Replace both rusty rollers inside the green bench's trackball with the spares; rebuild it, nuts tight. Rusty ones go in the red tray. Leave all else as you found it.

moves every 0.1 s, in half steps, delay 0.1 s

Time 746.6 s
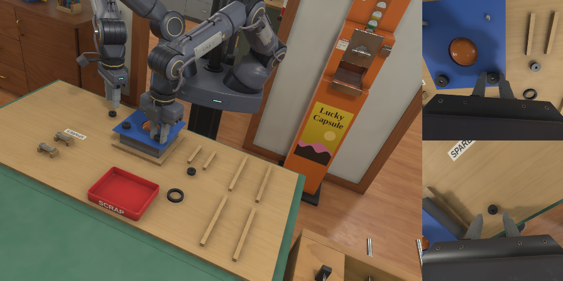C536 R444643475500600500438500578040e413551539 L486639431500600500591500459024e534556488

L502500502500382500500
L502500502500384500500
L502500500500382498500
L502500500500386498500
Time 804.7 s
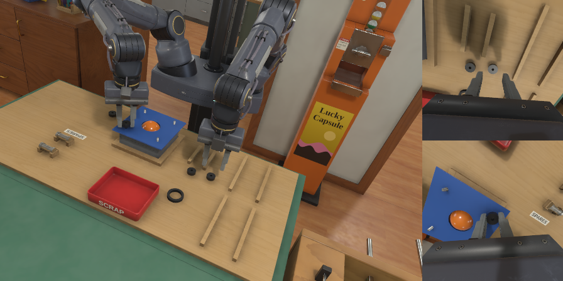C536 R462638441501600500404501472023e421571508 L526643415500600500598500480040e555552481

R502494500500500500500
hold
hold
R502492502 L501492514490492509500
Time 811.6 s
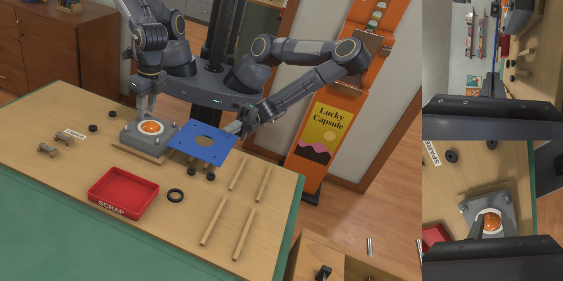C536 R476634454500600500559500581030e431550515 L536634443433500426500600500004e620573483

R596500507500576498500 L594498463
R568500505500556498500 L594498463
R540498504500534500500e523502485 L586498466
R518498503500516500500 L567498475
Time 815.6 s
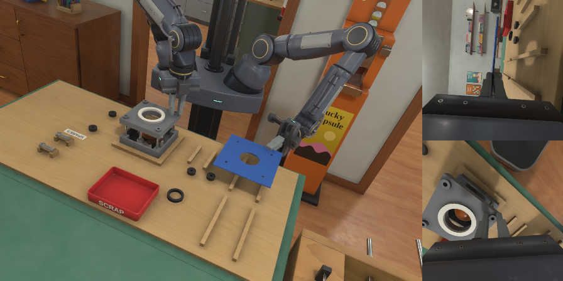C536 R495630455501600500592499538015e444546510 L565634431433500426500600500004e630564497

R498498502
hold
R494498504
R480498509500498502500
R457498516
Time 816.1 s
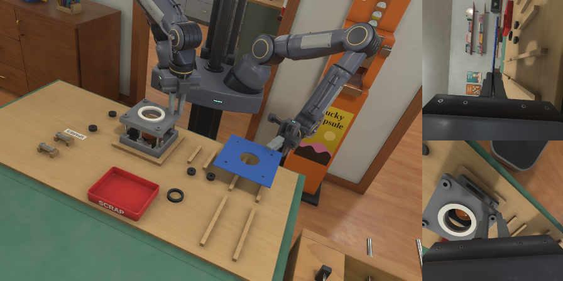C536 R495630455501600500592499538015e444546510 L565634431433500426500600500004e630564497

R429496524e456492538 L498496502
R408496531
R396498535
R396498537
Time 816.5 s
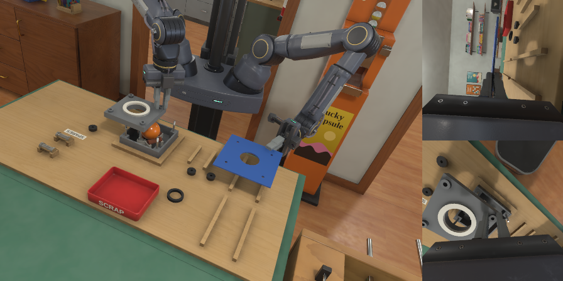C536 R481629460500600500592500539015e436543519 L565634431433500426500600500004e630564497

R394498537
R394500535
R396506535e471494555
R396510535e471498551 L500498502
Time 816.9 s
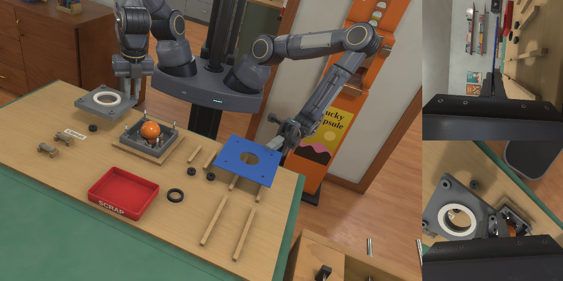C536 R458630467501600500592499539015e428539533 L565634431433500426500600500004e630564497

R402520533
R408534531
R420554528
R441568521
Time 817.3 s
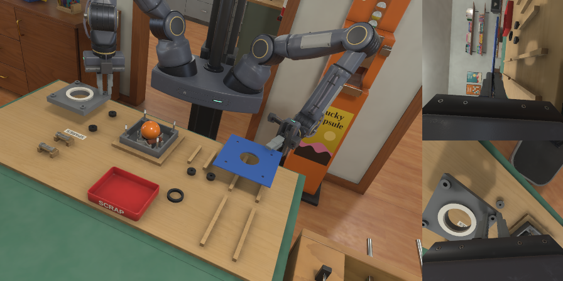C536 R436635474501600500592499539015e422540543 L565634431433500426500600500004e630564497

R467564512
R490550505
R498530502
R500514502498500502514
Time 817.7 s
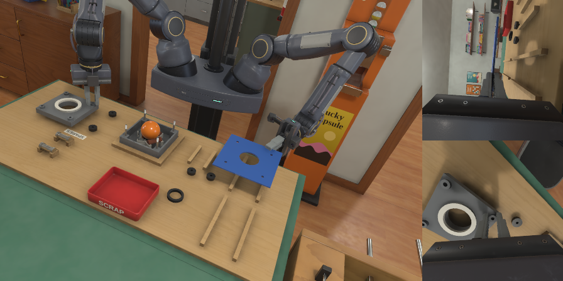C536 R428649477500600500592499539015e418545540 L565634431433500426500600500004e630564497

hold
R500498500500500500500
R500498500
hold
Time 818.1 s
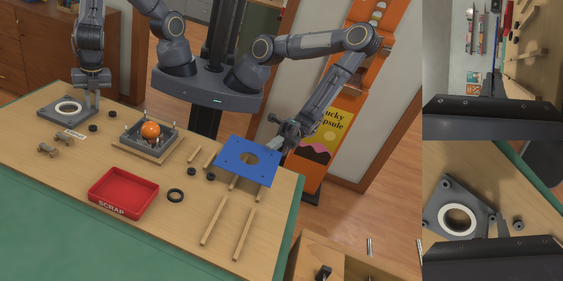C536 R427651477500600500592500539015e417546540 L565634431433500426500600500004e630564497

hold
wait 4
R502498502
hold
hold
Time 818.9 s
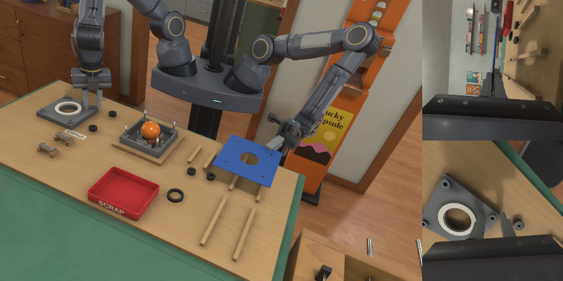C536 R428651477500600500592500539029e417546540 L565634431433500426500600500004e630564497

hold
R502480500
R506460498500502500505
R521444489500504500500
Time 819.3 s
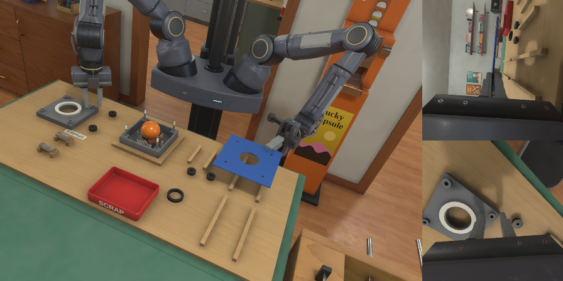C536 R428648477500600500592500539029e418545540 L565634431433500426500600500004e630564497

R539436480500506500514e518484501
R564446467500508500500e517494481
R582460454500510500510
R597478447500512500500
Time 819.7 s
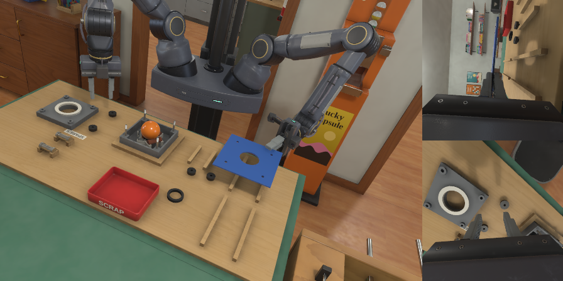C536 R439636471500600500594500534050e422541540 L565634431433500426500600500004e630564497

R597490447500514500509
R599494445500514500500
R597498447500512500509
R597500449498512500500
